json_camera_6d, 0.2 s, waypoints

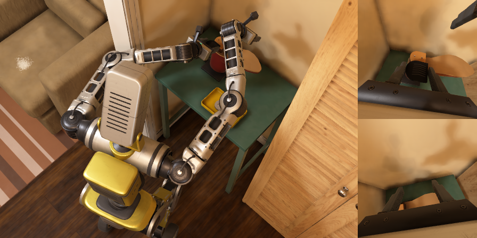R 297 -358 1656, 50 -12 86, 71 63 -32, 73. L 139 -321 1718, 57 -28 77, 73 61 -31, 56. Base. Camera 2399, -1 -45 -89
{"right": {"position": [0.297, -0.358, 1.656], "rotation": [0.501, -0.765, -0.405, 0.705, 0.632, -0.321], "gripper": 0.073}, "left": {"position": [0.139, -0.321, 1.718], "rotation": [0.386, -0.740, -0.550, 0.725, 0.613, -0.314], "gripper": 0.056}, "base": [0.000, 0.000, 0.000]}

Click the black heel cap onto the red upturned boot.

{"right": {"position": [0.297, -0.358, 1.656], "rotation": [0.501, -0.765, -0.405, 0.705, 0.632, -0.322], "gripper": 0.073}, "left": {"position": [0.144, -0.326, 1.722], "rotation": [0.386, -0.741, -0.550, 0.725, 0.612, -0.315], "gripper": 0.046}, "base": [0.000, 0.000, 0.000]}
